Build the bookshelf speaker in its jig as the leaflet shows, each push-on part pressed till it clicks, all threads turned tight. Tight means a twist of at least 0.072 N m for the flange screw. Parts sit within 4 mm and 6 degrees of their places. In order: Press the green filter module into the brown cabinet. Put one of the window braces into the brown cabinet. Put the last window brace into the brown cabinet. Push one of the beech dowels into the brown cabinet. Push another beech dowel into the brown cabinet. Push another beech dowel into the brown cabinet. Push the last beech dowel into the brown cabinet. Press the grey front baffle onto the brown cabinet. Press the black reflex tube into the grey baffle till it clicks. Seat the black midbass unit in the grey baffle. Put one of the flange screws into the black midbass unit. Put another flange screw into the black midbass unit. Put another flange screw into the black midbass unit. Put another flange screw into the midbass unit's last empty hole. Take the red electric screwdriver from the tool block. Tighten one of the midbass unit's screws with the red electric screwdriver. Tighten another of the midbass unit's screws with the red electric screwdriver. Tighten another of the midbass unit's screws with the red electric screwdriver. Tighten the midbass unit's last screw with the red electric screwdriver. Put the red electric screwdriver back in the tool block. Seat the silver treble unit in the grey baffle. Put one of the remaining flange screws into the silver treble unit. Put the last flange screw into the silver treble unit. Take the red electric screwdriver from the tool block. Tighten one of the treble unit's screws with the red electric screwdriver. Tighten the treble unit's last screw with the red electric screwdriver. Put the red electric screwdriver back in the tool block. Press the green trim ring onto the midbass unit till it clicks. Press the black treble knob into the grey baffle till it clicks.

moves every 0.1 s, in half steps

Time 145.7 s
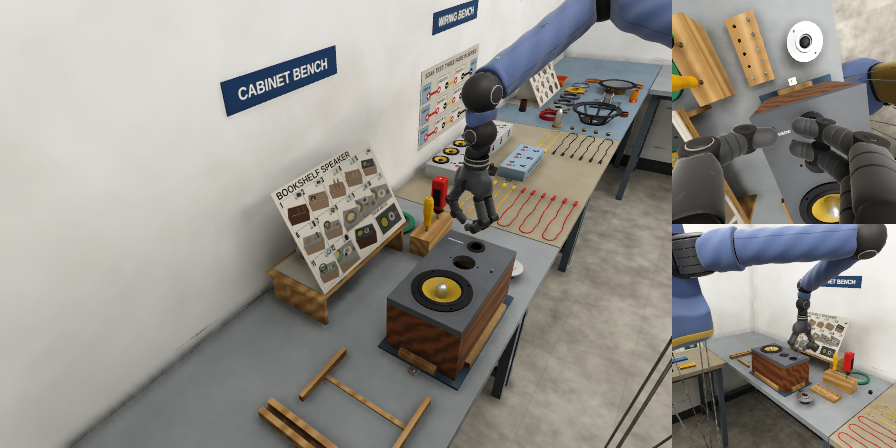C535 R581668486500600500553500415014t500481658i515518660m485517660e664538539

R516514527500484500500
R518514527500484500500e532504503
R518516527502482500500e530508503
R518518527502482500500e536522504
R518520525500482500500e538538502
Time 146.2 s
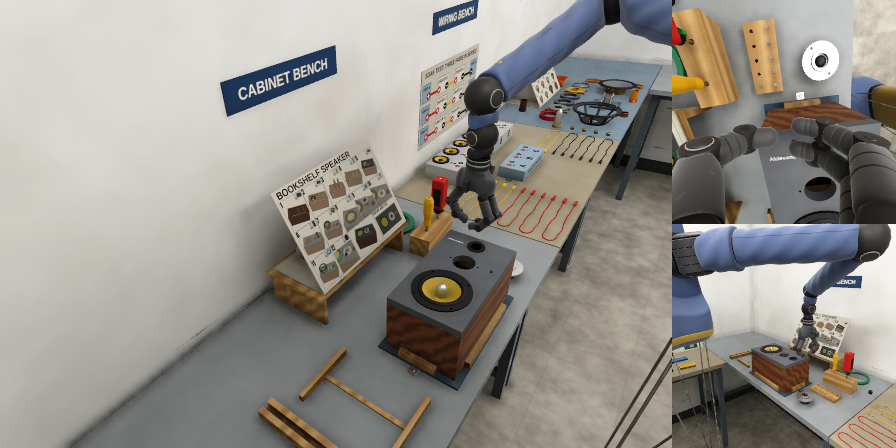C535 R585673495500600500566500425014t500481658i515518660m485517660e671540540

R518522527500484500500e534534502
R518526527502484500500e528522503
R518528527502482500500
R518532525502482500500
R516536525500484500500
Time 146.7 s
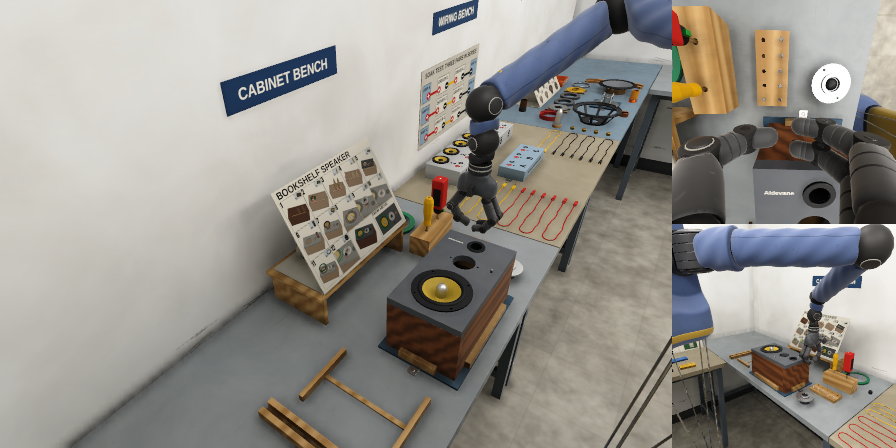C535 R590681503500600500578500437014t500481658i515518660m485517660e678546540

R516536525500484502500e526528500
R514540523502486502500
R513538518502488500500e518534499
R507520509e508522499
R504506501e506506501
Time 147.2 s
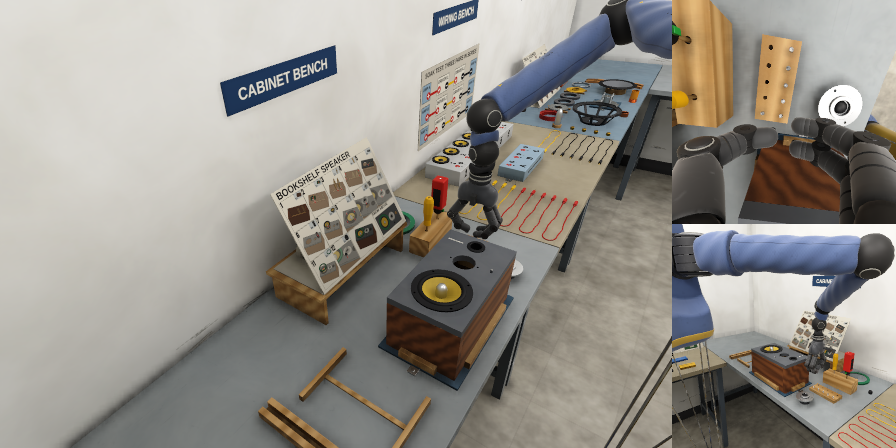C535 R593691508500600500584500446014t500481658i515518660m485517660e682553540

Re504498501
hold
hold
hold
R503518505500496500500
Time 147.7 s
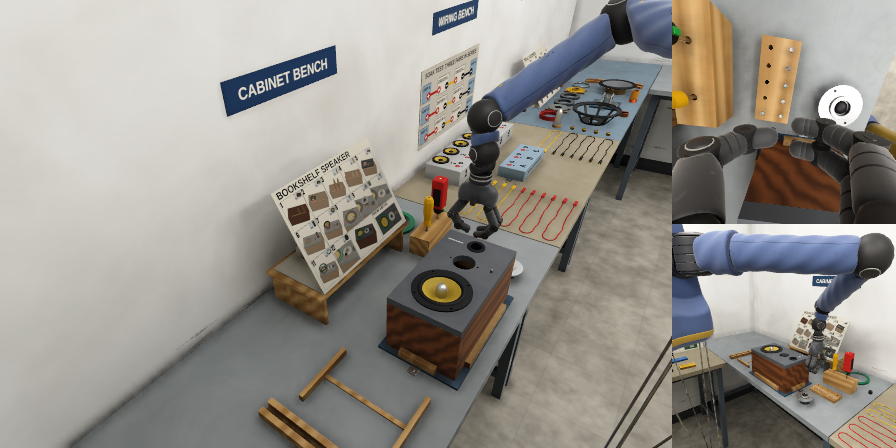C535 R593691508500600500584500446014t500481658i515518660m485517660e682552540

R507538509500492500500
R509548510500492500500
R507546507500494500500
R505546505500496502500
R506546503
